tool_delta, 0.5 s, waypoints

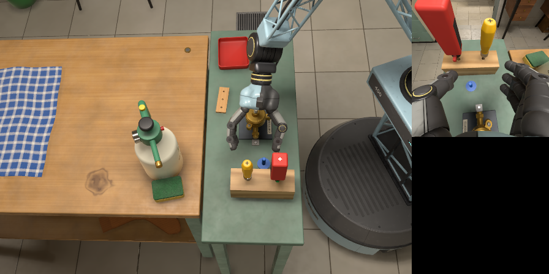R 43 1184 558, -12 65 -75, -99 0 16, 100, tips 0 -63 176, 30 60 178, 0 60 178, -30 60 178. Camera 1315, -8 89 44, 100 9 0

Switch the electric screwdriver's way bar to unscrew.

R504494518500500501501t500499500
